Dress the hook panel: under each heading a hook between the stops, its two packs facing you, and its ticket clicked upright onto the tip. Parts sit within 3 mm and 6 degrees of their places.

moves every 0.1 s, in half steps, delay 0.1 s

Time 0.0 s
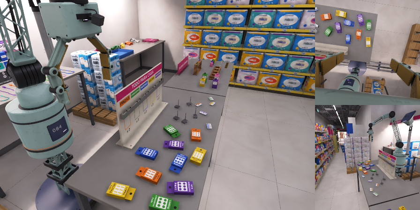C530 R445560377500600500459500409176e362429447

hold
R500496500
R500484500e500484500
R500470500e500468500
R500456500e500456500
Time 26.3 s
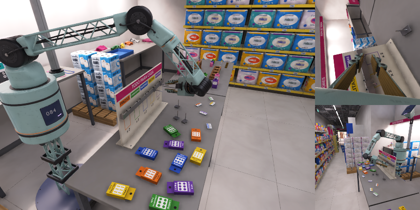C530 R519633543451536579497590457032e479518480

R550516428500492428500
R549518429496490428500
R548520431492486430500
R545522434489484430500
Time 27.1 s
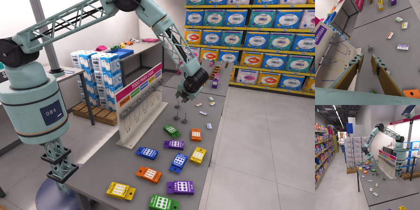C530 R540642513493572569585540466032e470491464

R532530452473476441500
R524532463475480450500
R515526479480486466500
R506520492486492482500
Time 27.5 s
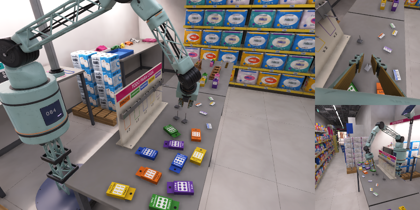C530 R545648505511580559597504477032e467485464

R501510498
hold
R500500500
hold
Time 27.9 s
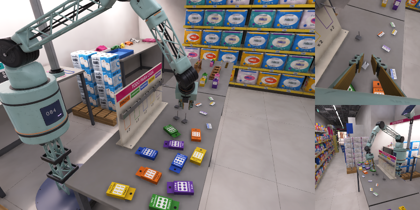C530 R545650505512582556598500478032e467484465

R502502501
R501518498500502500500
R501540496
R501564496501502498500
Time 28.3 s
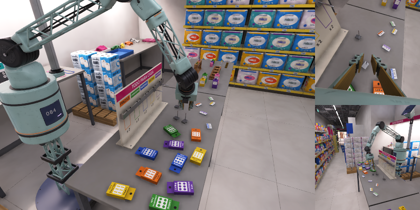C530 R545652504513582556597500477032e467485466

R502578497
R501568498
R500552500498502499500
R498532499
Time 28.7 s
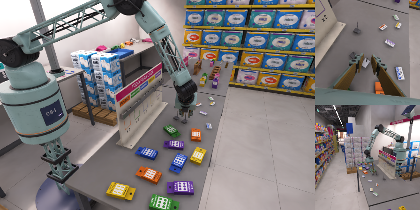C530 R546666504513582556597500477032e472497464

R500518500
hold
hold
hold
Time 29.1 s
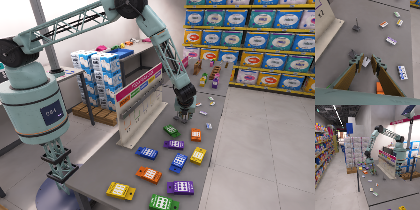C530 R546670504514582556597500476032e473500464

R500500500500500500468
hold
hold
hold
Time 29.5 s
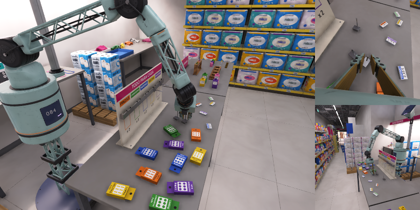C530 R546670504514582556597500476019e473500464

hold
hold
hold
hold
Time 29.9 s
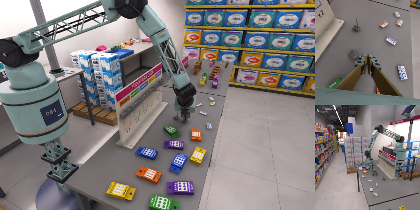C530 R546670504514582556597500476003e473500464

R500496500
R498488499
R497468498503504507500
R495446494505512521500
R488432489507518535500
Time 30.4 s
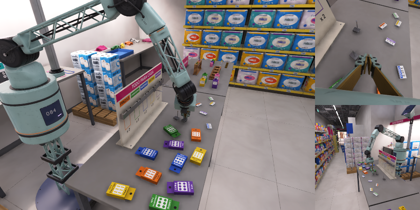C530 R545664503512582556596506472003e471496464

R481430486509522546500
R475432484510526551500
R468434487509528556500
R459436488505528558500
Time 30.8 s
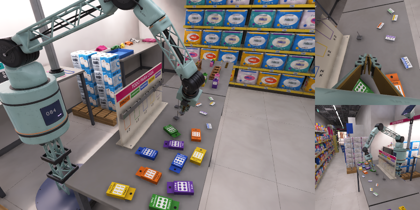C530 R540649500495580560581538456003e469491461

R453440490504528560500
R447442491500526562500
R440446494497526562500
R436448496494524563500
